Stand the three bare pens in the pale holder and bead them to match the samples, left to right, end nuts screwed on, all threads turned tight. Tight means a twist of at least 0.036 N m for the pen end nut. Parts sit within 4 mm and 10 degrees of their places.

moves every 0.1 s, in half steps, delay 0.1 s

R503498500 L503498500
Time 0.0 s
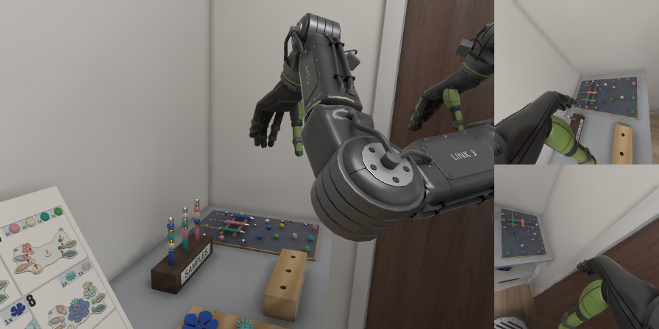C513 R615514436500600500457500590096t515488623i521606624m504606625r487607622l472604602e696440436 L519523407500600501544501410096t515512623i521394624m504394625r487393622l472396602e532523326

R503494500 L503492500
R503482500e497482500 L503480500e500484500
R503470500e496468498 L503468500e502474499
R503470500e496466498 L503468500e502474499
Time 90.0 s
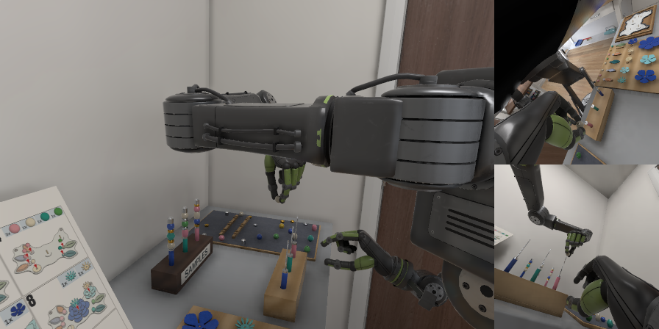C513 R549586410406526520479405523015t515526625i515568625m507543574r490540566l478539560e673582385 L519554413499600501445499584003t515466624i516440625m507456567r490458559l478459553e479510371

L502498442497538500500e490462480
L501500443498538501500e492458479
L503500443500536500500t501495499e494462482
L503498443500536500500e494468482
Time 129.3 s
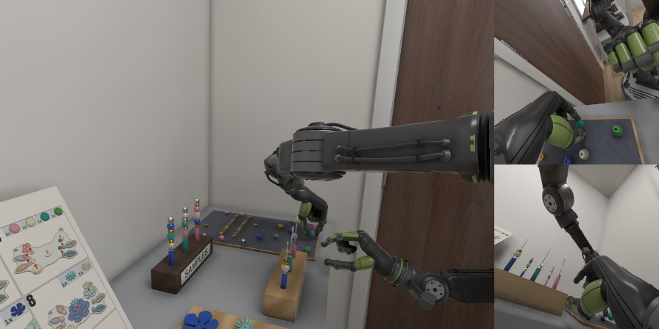C513 R549586410406526520479405523015t515526625i515568625m507543574r490540566l478539560e674588390 L547590450500600500403500477004t515467624i516439626m507456568r490460560l479460554e531522377

L479434444500510500500r500499499
L478426435498510501500
L478426432498510501500e459454440
L476426433499510498500e465456444
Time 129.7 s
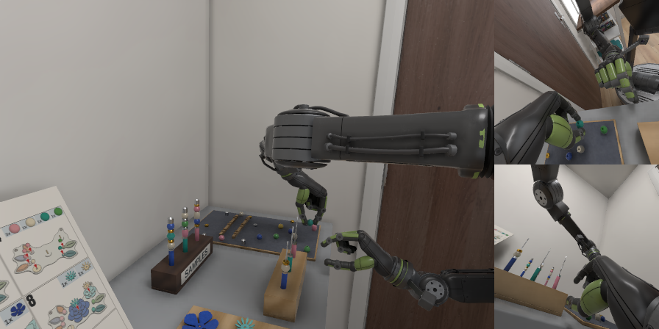C513 R549586410406526520479405523015t515526625i515568625m507543574r490540566l478539560e675588390 L542577439499600500401500484004t515467624i516439626m507456566r490459559l478459553e521514366

L476426433499512498500e472462444
L478428432497512500500e476468443
L477426430497512500500e480468445
L474432430499510498500e482472441
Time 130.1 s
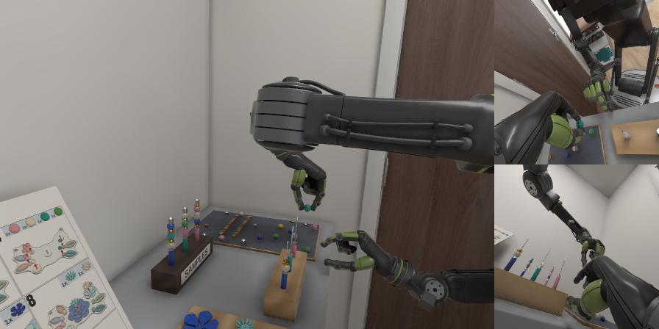C513 R549586410406526520479405523015t515526625i515568625m507543574r490540566l478539560e675588390 L538563426500600501400500491004t515467624i516439626m507456566r490459559l478459553e514505353

L473452421499510498500e483480436
L468472412498512501500
L468492407498512501500
L466504406499512498500
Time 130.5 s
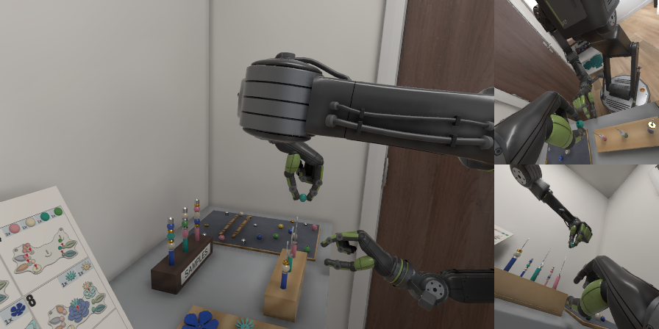C513 R549586410406526520479405523015t515526625i515568625m507543574r490540566l478539560e675588390 L530551407500600501400500501004t515467624i516439626m507456566r490459559l478459553e510501338

L466512406499512498500
L468516412498510501500
L476516429498508501500
L485512449497506500500
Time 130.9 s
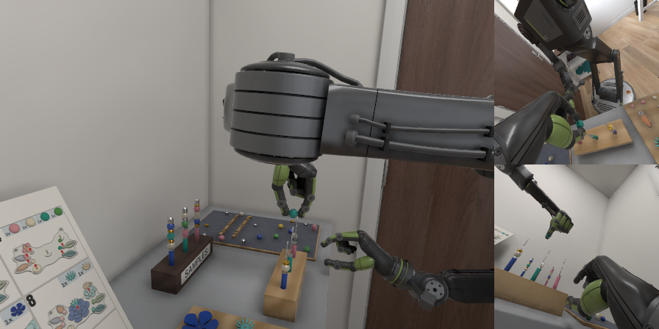C513 R549586410406526520479405523015t515526625i515568625m507543574r490540566l478539560e675588391 L522553387500600501400500509004t515467624i516439626m507456566r490459559l478459553e508504320

L493504473
L500500493
hold
hold
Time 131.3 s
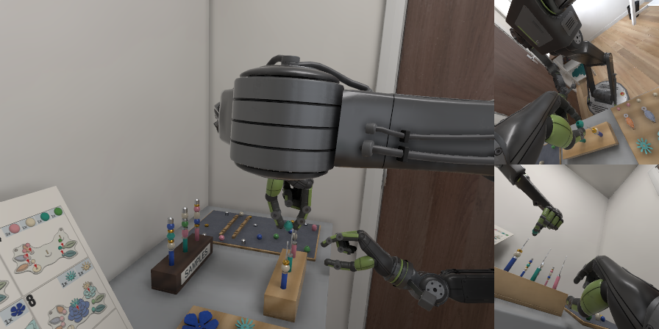C513 R549586410406526520479405523015t515526625i515568625m507543574r490540566l478539560e675588391 L520555379500600500401500512004t515467624i516439626m507456566r490459559l478459553e508505315

hold
hold
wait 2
L503508498e500498497
L502518496e500500497
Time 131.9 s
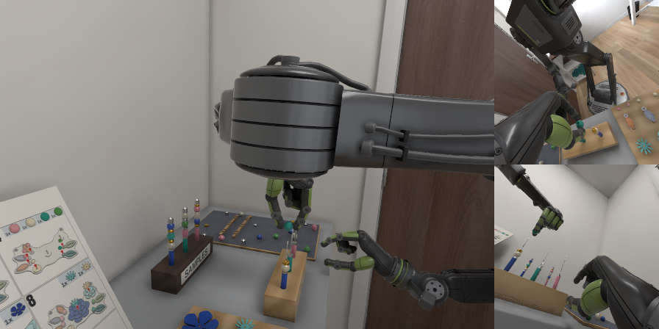C513 R549586410406526520479405523015t515526625i515568625m507543574r490540566l478539560e675588391 L520555380500600500401500512004t515467624i516439626m507456566r490459559l478459553e508505315

L502518496e500502497
L503514498
L503510500
L503510500
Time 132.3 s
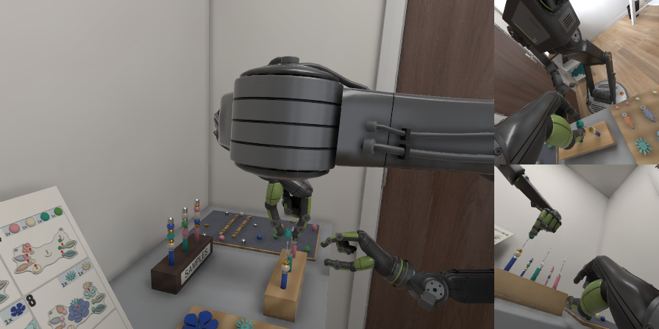C513 R549586410406526520479405523015t515526625i515568625m507543574r490540566l478539560e675588390 L519559379500600500401500512004t515467624i516439626m507456566r490459559l478459553e509505315

hold
hold
hold
L503506498
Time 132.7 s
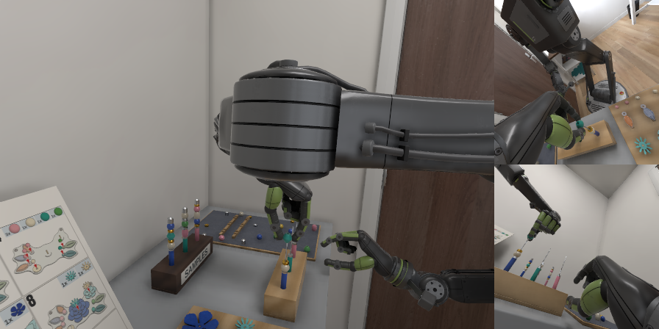C513 R549586410406526520479405523015t515526625i515568625m507543574r490540566l478539560e675588390 L519561379500600499401500512004t515467624i516439626m507456566r490459559l478459553e508506315

L503514498
L503518500
L503516500
L503510500
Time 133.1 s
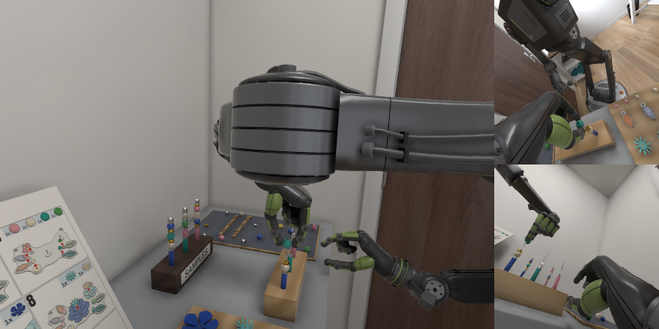C513 R549586410406526520479405523015t515526625i515568625m507543574r490540566l478539560e675588390 L519564379500600499401500512004t515467624i516439626m507456566r490459559l478459553e508507315

L503504500
hold
Lt502495499
hold
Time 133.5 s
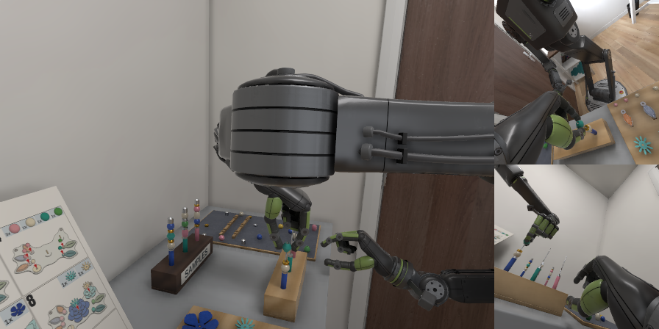C513 R549586410406526520479405523015t515526625i515568625m507543574r490540566l478539560e675588390 L519566379500600499401500512004t515467624i516439626m507456566r490459559l478459553e508507316

hold
Lt500497499i500503499
Lt499500500i500499500
Lt500502500i500497500
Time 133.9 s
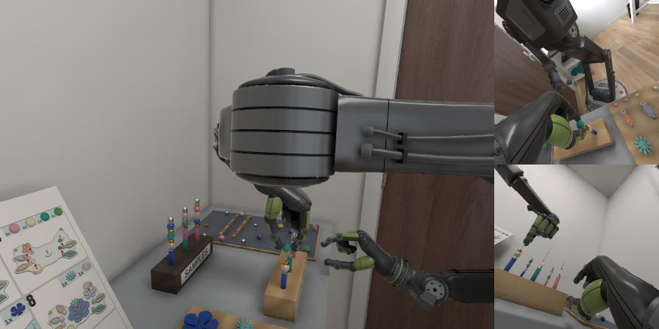C513 R549586410406526520479405523015t515526625i515568625m507543574r490540566l478539560e675588390 L519566379500600500401500512005t516468624i516439626m507456566r490459559l478459553e508507316

Lt500504500i500496500
Lt500506500i500494500m500500502r500500502l500500502
Lm500500505r500502503l500500503
Li500498500r500502503
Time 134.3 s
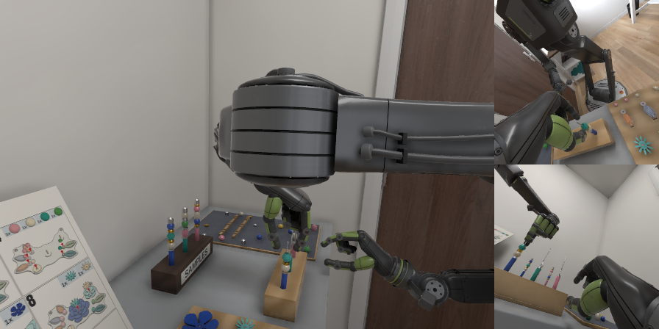C513 R549586410406526520479405523015t515526625i515568625m507543574r490540566l478539560e675588390 L519566379500600500401500512012t515472624i516433626m507456567r490459560l478460554e508507316

Li499500500m500500505r500501503
Lm500500502l500500502
L502496499m500500502r500500502
L502492499m499500502r500500502
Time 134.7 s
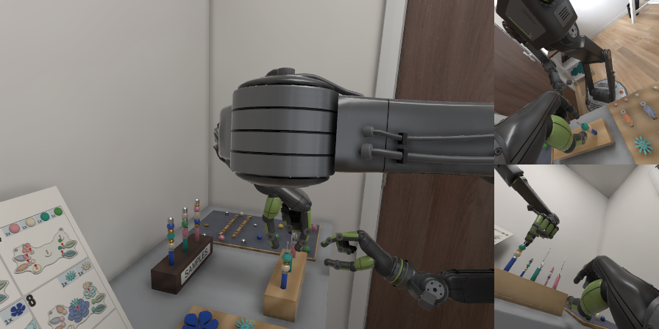C513 R549586410406526520479405523015t515526625i515568625m507543574r490540566l478539560e675588390 L519566379500600499401500512015t515474624i515432626m507457572r490460564l478460557e508507316

L503486500l500500501
L504472499r500499502l501501502
L504454499
L502452499
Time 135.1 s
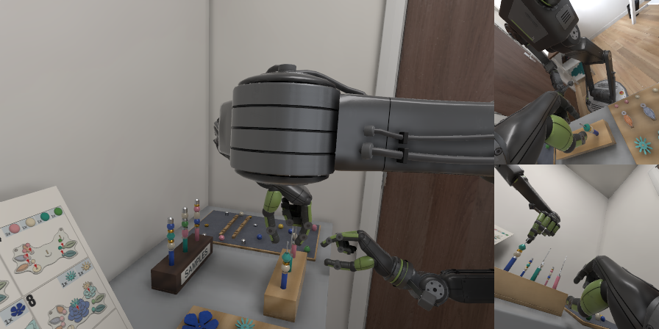C513 R549586410406526520479405523015t515526625i515568625m507543574r490540566l478539560e675588390 L519561379500600500401500512015t515474624i515432626m506457574r490460566l479460559e508507315

L502464499
L503480500
hold
hold
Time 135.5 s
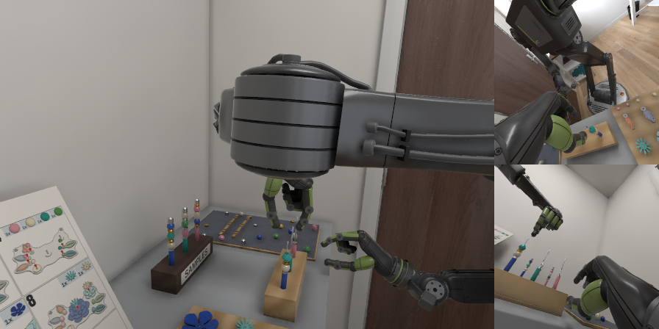C513 R549586410406526520479405523015t515526625i515568625m507543574r490540566l478539560e675588390 L519555379500600500401500512015t515474624i515432626m506457574r490460566l479461560e509505315

hold
Lt500501500i500498500
Lt500509502i500489502
Lt500522502i500477501
Lt500532499i500472499
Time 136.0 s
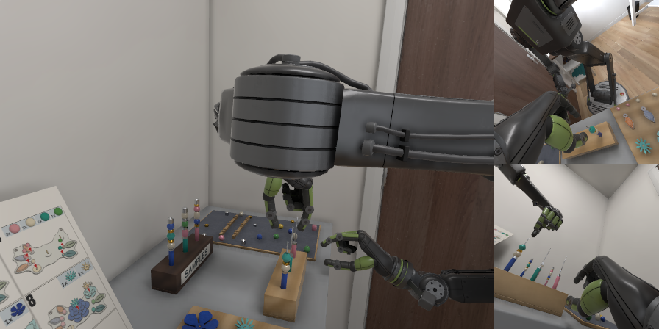C513 R549586410406526520479405523015t515526625i515568625m507543574r490540566l478539560e675588390 L519555379500600500401500512018t515476625i515428626m506457574r490460566l479461560e509505315

Lt500529496i500475496
Li500484497
Lt500508498
Lt500503500
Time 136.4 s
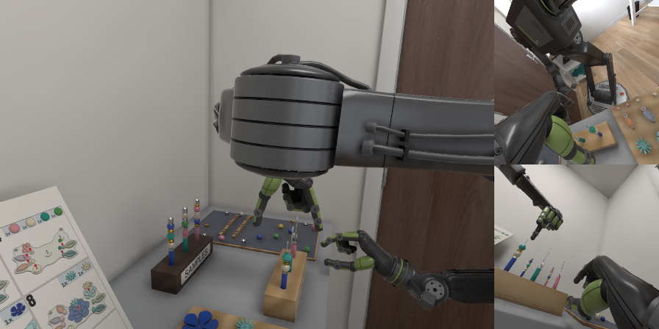C513 R549586410406526520479405523015t515526625i515568625m507543574r490540566l478539560e675588390 L519555379500600500401500512070t515510623i515395624m506457574r490460566l479461560e509505315

hold
hold
hold
L507496520500490500500t500488501i500512501
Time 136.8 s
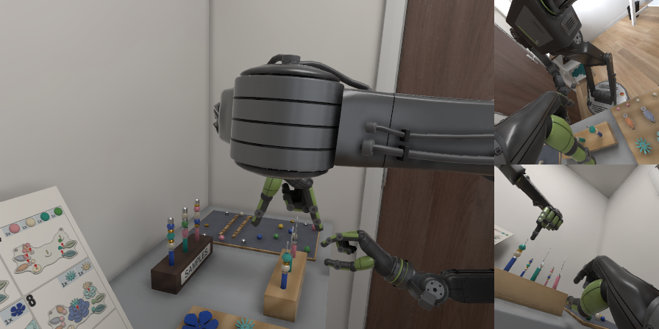C513 R549586410406526520479405523015t515526625i515568625m507543574r490540566l478539560e675588390 L519555379500600500401500512071t515512623i515396624m506457574r490460566l479461560e509505315

L510498542500478500500t500487501
L514498557501470502500t500486501i500512499e499490526
L516498563501466502500i500510489
L514498564500464500500i501513483
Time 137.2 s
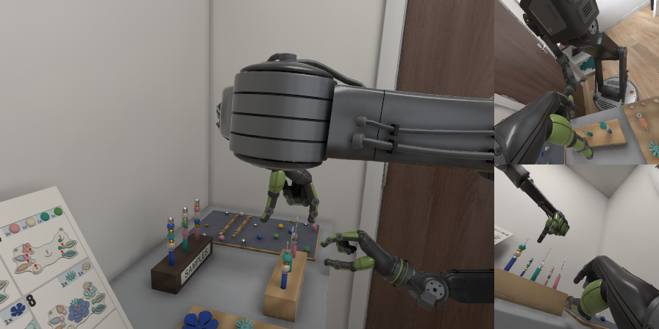C513 R549586410406526520479405523015t515526625i515568625m507543574r490540566l478539560e675588390 L521555389500600500400500494049t515498627i515410625m506457574r490460566l479461560e508504319

L514500564502464499500t500500497i501511484
L515500565503464500500t500495494i501510492
L517500564501464502500t501490486i501510498
L516504563501464502500t501489484i502511500
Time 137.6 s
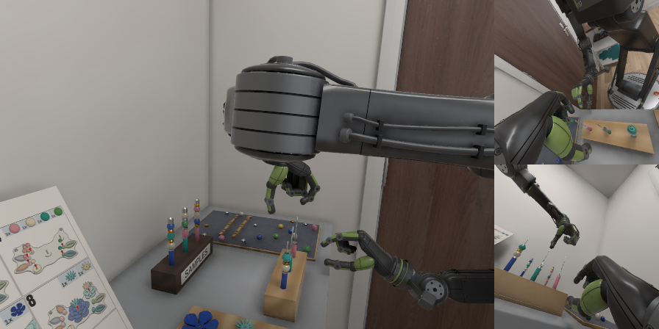C513 R549586410406526520479405523015t515526625i515568625m507543574r490540566l478539560e675588390 L524556403501600500405500467037t515493622i516426608m506457574r490460566l479461560e508504326

L516508563501464502500t501491487i501505500
L515514561501464502500t501491494i501504500
L513520559503464500500t501490498i500502500e503500528
L513522559503464500500t500497500e504498529
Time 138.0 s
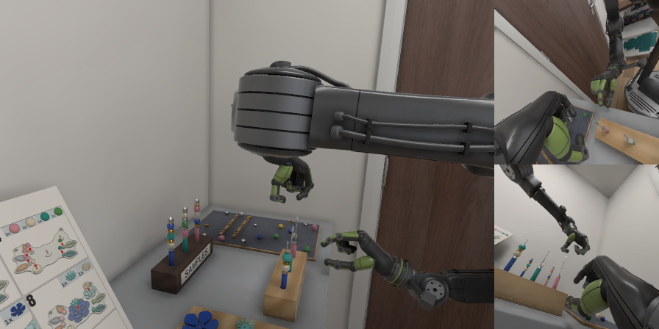C513 R549586410406526520479405523015t515526625i515568625m507543574r490540566l478539560e675588390 L526559417500600499418500443020t517480607i518434608m506457574r490460566l479461560e509504333

L513522559501464502500t500500499i500503498m501500497r500500497l500500498e506496535
L513522559501464502500t500498500i499500500m501500500r499500500l500501500
L513520559501464502500t501496500m500500501
L515524558501464502500i500499501r500500501l500500501
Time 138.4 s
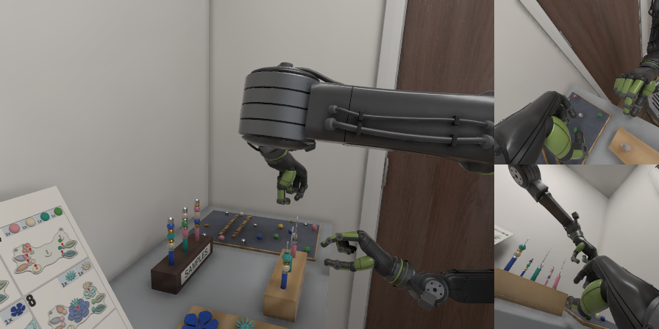C513 R549586410406526520479405523015t515526625i515568625m507543574r490540566l478539560e675588390 L529564431501600500437500423015t517476606i518435607m507457573r490460565l479461559e510503340

L515526558501464502500t500500499i500501500
L512526558501464502500t500498499i501504499m500500498r500500498l500499499
L512524558501464502500t500499500i500501500m500499500r500501500l501500500
L515526558501464502500t500497500i500502499m500500498r500500498l501500499e524486557
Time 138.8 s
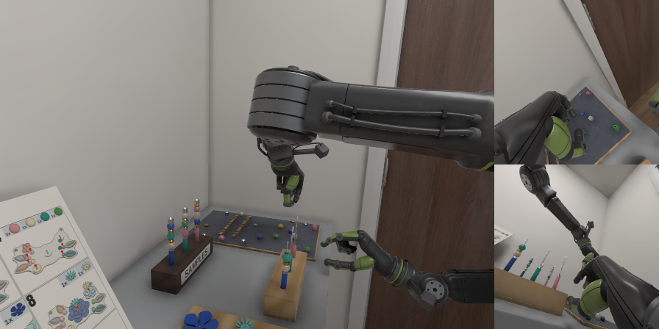C513 R549586410406526520479405523015t515526625i515568625m507543574r490540566l478539560e675588390 L531569442501600500457500410012t517474606i518436608m506457574r490460566l478461559e513503350

L512526558501464502500i499498500m500500501r500500501l500500501e529482561
L512526558501464502500t500499500m500500501
L512528558502464503500l500500501
L513528555502464503500e537508562
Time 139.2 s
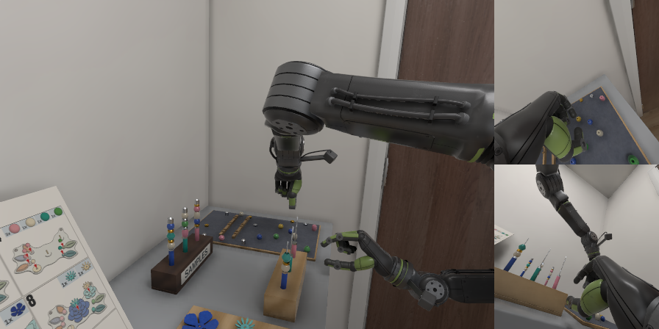C513 R549586410406526520479405523015t515526625i515568625m507543574r490540566l478539560e675588390 L534576457501600500486500401010t517471606i518435607m506457574r490460566l478461560e519500363

L513528555501464502500e541516560
L514530557501464502500e542530558
L512528558501464502500e545536556
L512530558501464502500e550544555
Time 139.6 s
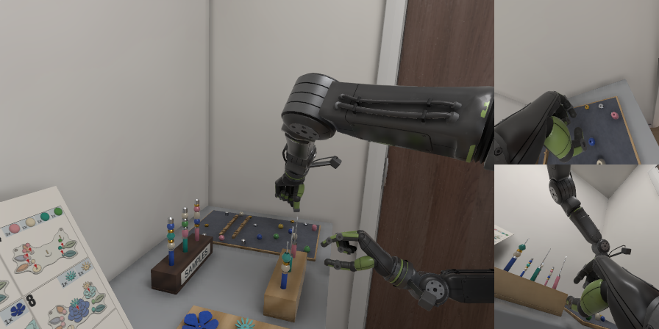C513 R549586410406526520479405523015t515526625i515568625m507543574r490540566l478539560e675588390 L536583470501600501513501401010t517471606i517435607m506457574r490460566l479461560e528503375

L513530555500464503500e558550552
L512524543500470503500e554540545
L507514530501478502500
L502506513
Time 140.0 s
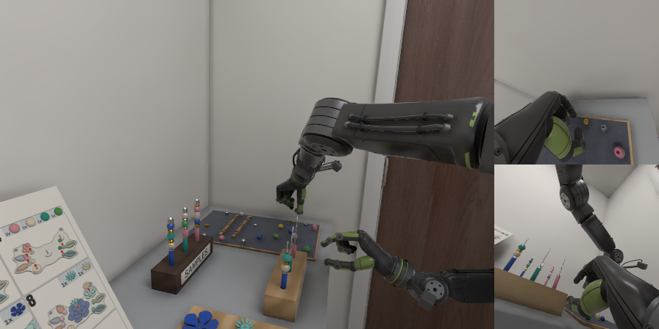C513 R549586410406526520479405523015t515526625i515568625m507543574r490540566l478539560e675588390 L538589481500600500536500407010t517471606i517435607m506457574r490460566l479461560e539512386

L501502502
hold
hold
hold
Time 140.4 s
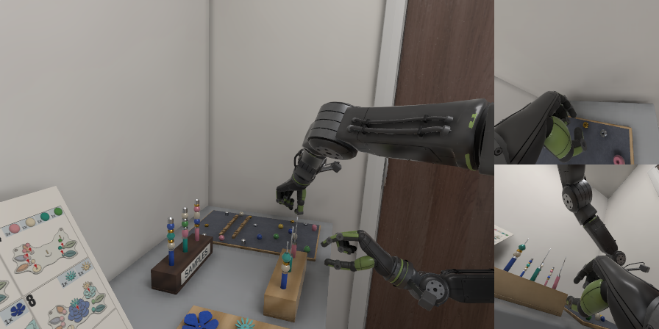C513 R549586410406526520479405523015t515526625i515568625m507543574r490540566l478539560e675588390 L538590482500600501538501408010t517471606i517435607m506457574r490460566l479461560e542514388

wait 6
L500498497
hold
hold
hold
L500520503500498500500
L499540508497498500500
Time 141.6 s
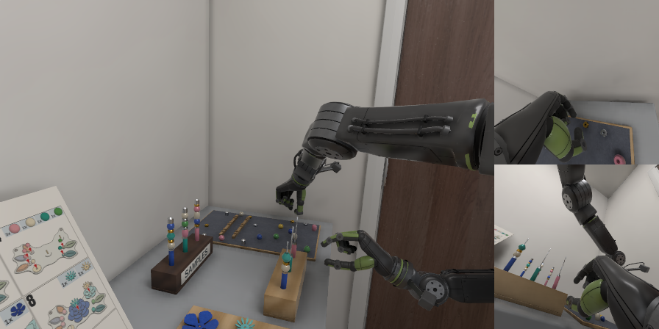C513 R549586410406526520479405523015t515526625i515568625m507543574r490540566l478539560e675588390 L538590482500600501538501408010t517471606i517435607m506457574r490460566l479461560e542514388

L500542507
L501530502
L502518499
L502510496
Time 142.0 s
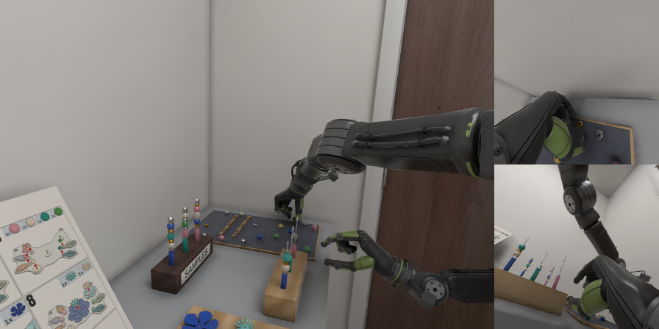C513 R549586410406526520479405523015t515526625i515568625m507543574r490540566l478539560e675588390 L537599483500600499539499408010t517471606i517435607m506457574r490460566l479461560e547522390

L502504496
hold
hold
L500496497t500495500i500504500
L500494497
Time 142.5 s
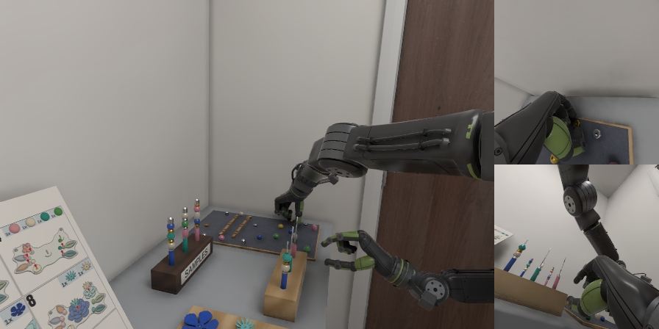C513 R549586410406526520479405523015t515526625i515568625m507543574r490540566l478539560e675588390 L537600483500600500539500408010t517471606i518435607m506457574r490460566l479461560e548523390

Li500505500
L503494498i500505500
hold
Lt500503500i501505500
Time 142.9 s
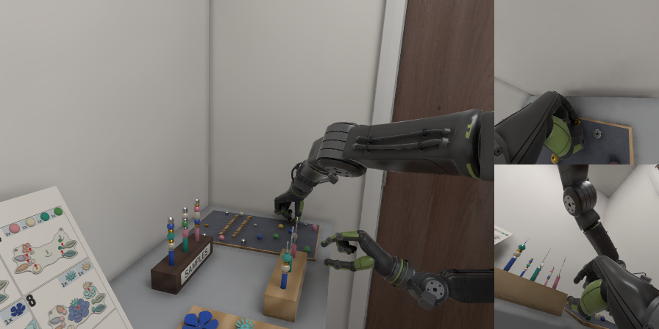C513 R549586410406526520479405523015t515526625i515568625m507543574r490540566l478539560e675588390 L537600483500600499539499408003t517466606i518440608m506457574r490460566l479461560e547523390

Lt500504500i501505500
Li501505500
Li500505500
Lt500498500i500501499
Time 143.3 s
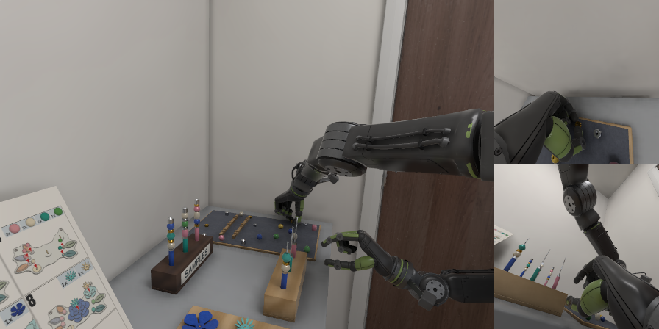C513 R549586410406526520479405523015t515526625i515568625m507543574r490540566l478539560e675588390 L537599483500600499539499408003t517469606i519445608m506457574r490460566l479461560e547522390

L500492497t500495499i500502498m500500497r500500498l500500498
L500486497r500500497l501500497
L502476499t501496498i501504498m500500497
L503470498m500500497r500500497l501500497
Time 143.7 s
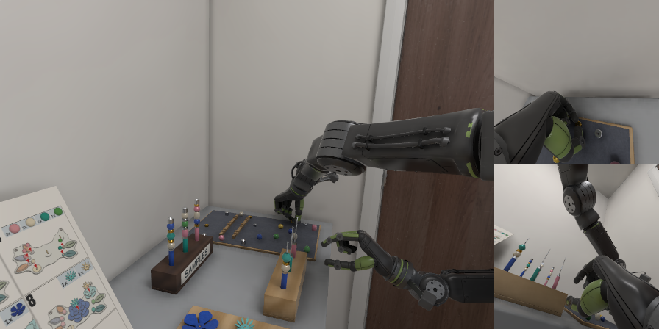C513 R549586410406526520479405523015t515526625i515568625m507543574r490540566l478539560e675588390 L537599483500600499539499408002t517468607i519445608m506456573r490460565l478461559e547522390

L503478498t500497498m500500497r500500497
Lm500500497l500500498
Lm500500497r500500497l500500498
hold
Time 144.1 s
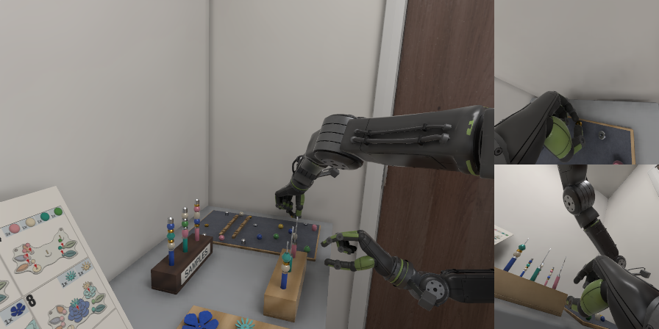C513 R549586410406526520479405523015t515526625i515568625m507543574r490540566l478539560e675588390 L537594483500600499539499408001t518467607i519445609m506456569r490460561l479461555e545519390

L501496494m500500497r500499498l500499498
L498486480500510500500e475476483
L493474460500522500500e449462468
L491466447500530500500m500499499r500499499l500499499e436462452
